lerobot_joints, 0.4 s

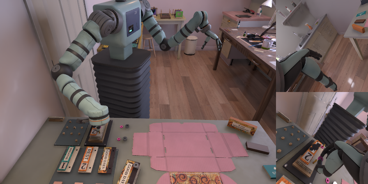R joints -25 53 14 89 133 -136 -71, 103 -512 907, -19 -7 -98, -34 94 0, 5, tips 14 25 91, 16 49 92, 5 37 55. L joints 37 -1 6 104 41 -128 49, 525 183 1116, 0 0 -100, -100 0 0, 81, tips 13 10 103, 18 -89 104, 3 -90 105. Torso joints 402. Base. Camera 527 -976 1519, -34 75 -57, 92 40 -3
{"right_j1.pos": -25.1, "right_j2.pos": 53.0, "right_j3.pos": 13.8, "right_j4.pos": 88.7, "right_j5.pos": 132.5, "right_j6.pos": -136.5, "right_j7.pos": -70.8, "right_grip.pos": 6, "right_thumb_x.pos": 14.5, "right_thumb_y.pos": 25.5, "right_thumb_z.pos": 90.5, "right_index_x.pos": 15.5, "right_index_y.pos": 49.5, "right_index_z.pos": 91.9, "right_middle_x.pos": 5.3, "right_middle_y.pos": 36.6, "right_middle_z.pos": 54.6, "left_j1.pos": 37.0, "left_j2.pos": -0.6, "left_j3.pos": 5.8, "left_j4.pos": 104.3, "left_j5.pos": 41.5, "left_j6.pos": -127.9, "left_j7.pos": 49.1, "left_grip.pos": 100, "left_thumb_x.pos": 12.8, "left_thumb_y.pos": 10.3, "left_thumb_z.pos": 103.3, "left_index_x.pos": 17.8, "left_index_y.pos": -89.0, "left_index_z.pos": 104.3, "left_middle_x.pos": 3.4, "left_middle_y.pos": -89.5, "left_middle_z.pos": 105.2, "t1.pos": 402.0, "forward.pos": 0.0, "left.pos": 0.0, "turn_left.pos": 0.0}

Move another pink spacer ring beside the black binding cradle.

{"right_j1.pos": -13.9, "right_j2.pos": 49.4, "right_j3.pos": 7.9, "right_j4.pos": 82.7, "right_j5.pos": 128.7, "right_j6.pos": -137.4, "right_j7.pos": -67.7, "right_grip.pos": 0, "right_thumb_x.pos": 16.5, "right_thumb_y.pos": 30.4, "right_thumb_z.pos": 88.5, "right_index_x.pos": 15.8, "right_index_y.pos": 46.3, "right_index_z.pos": 90.4, "right_middle_x.pos": 5.3, "right_middle_y.pos": 37.6, "right_middle_z.pos": 53.6, "left_j1.pos": 36.9, "left_j2.pos": -0.6, "left_j3.pos": 5.8, "left_j4.pos": 104.4, "left_j5.pos": 41.5, "left_j6.pos": -127.8, "left_j7.pos": 49.0, "left_grip.pos": 100, "left_thumb_x.pos": 12.8, "left_thumb_y.pos": 10.3, "left_thumb_z.pos": 103.3, "left_index_x.pos": 17.8, "left_index_y.pos": -89.0, "left_index_z.pos": 104.3, "left_middle_x.pos": 3.4, "left_middle_y.pos": -89.5, "left_middle_z.pos": 105.2, "t1.pos": 402.4, "forward.pos": 0.0, "left.pos": 0.0, "turn_left.pos": 0.0}
